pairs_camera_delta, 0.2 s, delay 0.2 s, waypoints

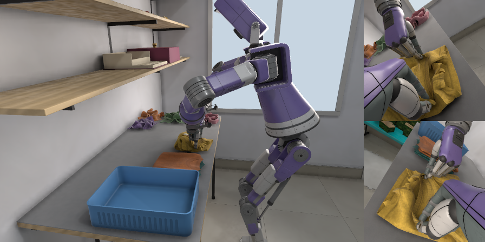R 108 93 1419, 3 95 32, -45 30 -84, 0, tips 16 41 123, 18 55 125, 7 45 63, -10 43 56. L 76 139 1284, 4 95 32, -3 32 -95, 0, tips 15 -40 123, 16 -55 125, 7 -45 62, -10 -43 56. Base. Camera 569, -3 -95 -32

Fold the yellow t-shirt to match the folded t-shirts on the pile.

R: position x=+0 y=+4 z=+2 rotation rx=+0.3 ry=-0.2 rz=+0.2 thumb thumb_x=+1 thumb_y=+12 thumb_z=-5 index index_x=+1 index_y=-14 index_z=-6 middle middle_x=+0 middle_y=-1 middle_z=+1 ring ring_x=+0 ring_y=-1 ring_z=+1 | L: position x=-1 y=+4 z=+0 rotation rx=+0.3 ry=-0.3 rz=+0.2 thumb thumb_x=+2 thumb_y=-13 thumb_z=-5 index index_x=+2 index_y=+14 index_z=-5 middle middle_x=+0 middle_y=+1 middle_z=+1 ring ring_x=+0 ring_y=+1 ring_z=+0 | base forward=+0 left=+0 turn_left=+0.0
